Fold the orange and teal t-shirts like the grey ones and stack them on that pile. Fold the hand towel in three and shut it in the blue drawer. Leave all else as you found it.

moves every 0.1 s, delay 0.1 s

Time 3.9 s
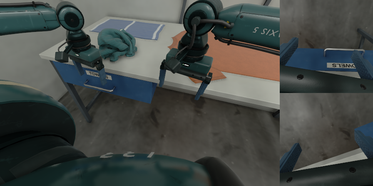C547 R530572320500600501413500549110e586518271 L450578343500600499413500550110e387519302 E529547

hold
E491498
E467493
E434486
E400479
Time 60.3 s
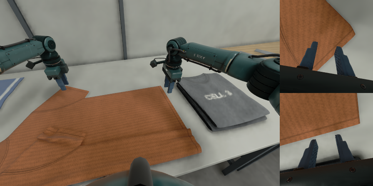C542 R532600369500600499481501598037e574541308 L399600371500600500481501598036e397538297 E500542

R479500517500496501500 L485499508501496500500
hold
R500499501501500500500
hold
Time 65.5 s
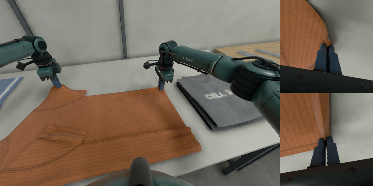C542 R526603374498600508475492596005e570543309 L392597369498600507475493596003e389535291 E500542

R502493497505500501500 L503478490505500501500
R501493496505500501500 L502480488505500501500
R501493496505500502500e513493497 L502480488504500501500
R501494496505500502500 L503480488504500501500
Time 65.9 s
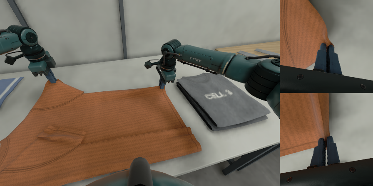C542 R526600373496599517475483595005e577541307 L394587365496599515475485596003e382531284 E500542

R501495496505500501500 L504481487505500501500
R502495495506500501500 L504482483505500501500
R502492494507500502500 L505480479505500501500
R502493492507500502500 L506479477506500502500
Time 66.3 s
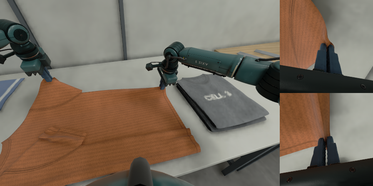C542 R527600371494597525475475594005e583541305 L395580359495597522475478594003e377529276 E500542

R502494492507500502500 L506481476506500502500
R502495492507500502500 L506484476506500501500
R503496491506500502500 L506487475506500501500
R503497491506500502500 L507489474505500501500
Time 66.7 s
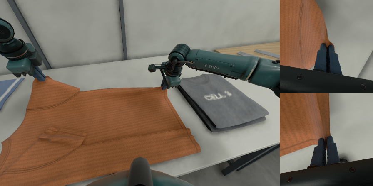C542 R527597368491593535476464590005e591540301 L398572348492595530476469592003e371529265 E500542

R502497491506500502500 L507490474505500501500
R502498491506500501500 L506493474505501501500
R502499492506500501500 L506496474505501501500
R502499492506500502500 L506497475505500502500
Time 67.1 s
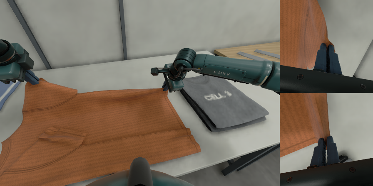C542 R528595364489589543477455586005e597540298 L401567337490592538477461589003e366531255 E500542

R503499492505500502500 L506498477505500501500
R502500495503500501500 L504499486
R500500498 L501500495501500500500
hold
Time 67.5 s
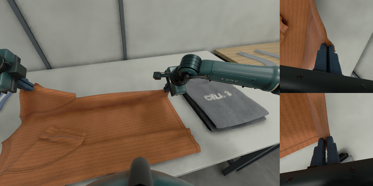C542 R529595361487586550478448583005e601541295 L403566328489589544478455586003e364533247 E500542

hold
hold
hold
hold
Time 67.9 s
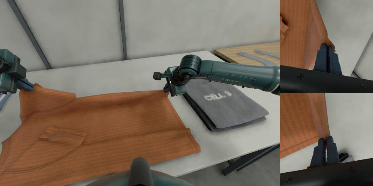C542 R529595361487586550478448583005e601541295 L403566328489589544478455586003e364534247 E500542

L501499500
hold
hold
hold
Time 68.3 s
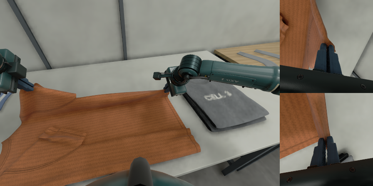C542 R529595361487586550478448583005e601541295 L403566328489589544477455586003e364533247 E500542

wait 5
R501500501 L500500502 B499500501
R502500502501501500500 L501500504 B498499503
R505500503 L503500507500501500500 B496499505
R507500503500501500500 L505500511500502500500 B494499507
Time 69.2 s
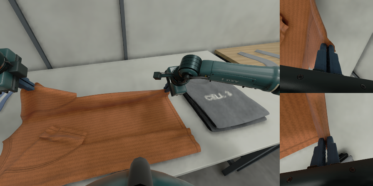C542 R530595361487585551479448583005e601541295 L404566329489589544478455586003e364533248 E500542

R509500505500502500500 L507500514500502500500 B493499510
R510500506500503500500 L508500517501502500500 B491498512
R512500508500503500500 L510500520501503501500 B489497514
R514500508500503500500 L512499522500504501500 B488497516
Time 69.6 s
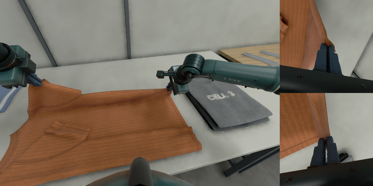C542 R534595363489585551482448583005e602541294 L407567335490589544480455587003e366532255 E500542

R516500508500504500500 L513499524500504500500 B487497518
R517500509500504500500 L514500526500504500500 B486497519
R518499509500504500500 L515500527501504500500 B485497520
R518500509500504500500 L516499527501504500500 B484497521
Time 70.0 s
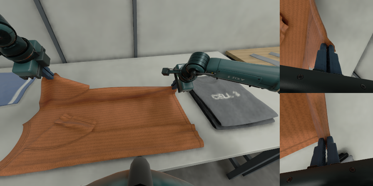C542 R541595367491585551486448584005e604541293 L412566346492589544486455588003e370530266 E500542

R518500509500504500500 L516499527501504500500e514493523 B484496522
R519500509500504500500 L517500527500504500500e515493523 B484496521
R520499509501505500500 L517499527500504500500e516495523 B485496521
R518500508500505500500 L517500526500504500500e517497523 B485497520
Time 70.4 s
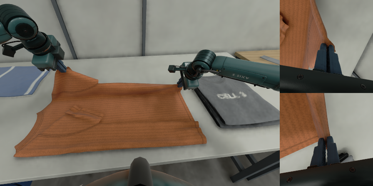C542 R549595371494586551492448585005e606541291 L419566358495589545491455589003e376527276 E500542

R517500507500504499500 L516500524501504500500e516498520 B486497519
R516500506500503499500 L516500522501504500500e516497518 B487497518
R515500506500503500500 L514500520501504500500 B488497517
R513500505500503500500 L513499518501503500500 B489498515
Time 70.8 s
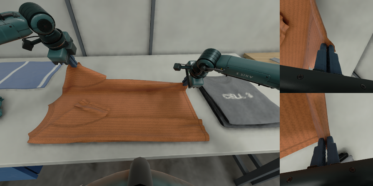C542 R556595374498586552496448585005e607541290 L426566368498589545496455589003e383526285 E500542

R511500504500503500500 L511499515500502500500 B490498512
R510500503 L510499512500502500500 B492498510
R508500502500501500500 L508500509 B494499508
R505500502500501500500 L505501506 B497499505
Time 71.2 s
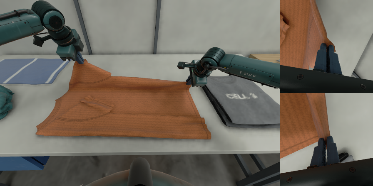C542 R561595376499586552499448586005e608541289 L431566375500589545499455589003e388525290 E500542

L501501503500501500500 B498500503
hold
L500499500
hold
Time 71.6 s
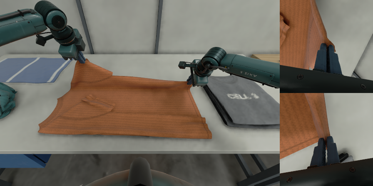C542 R562595376500586552500448586005e608541289 L431566376500589545500455589003e390525290 E500542

hold
L500500500
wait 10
R500501500
Re500496500 L500501500e499496500
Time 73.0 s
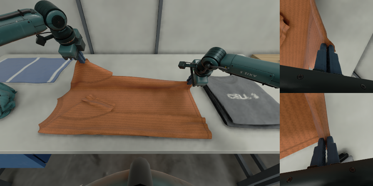C542 R562595376500586552500448586005e608541289 L432566376500589545500455589003e390525290 E500542

Re499492500 Le499492500
Re499490501 Le498490500
Re499491501 Le498490500
Re498489501 Le498489500
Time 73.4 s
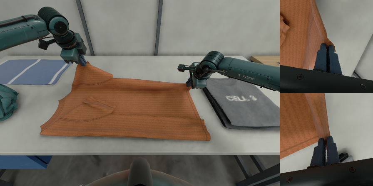C542 R562599376500586552500448586005e608543289 L431571376500589545500455589003e389527290 E500542

Re498489501 Le499489500
Re498489501 Le499489500
Re498490501 L500500500e499490500
R500499500e498491500 Le500491500
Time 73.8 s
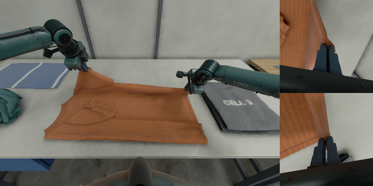C542 R562607376500586552500448586005e607546289 L431579376500589545500455589003e389530290 E500542

Re499494500 Le500493500
Re499496500 Le500496500
hold
hold
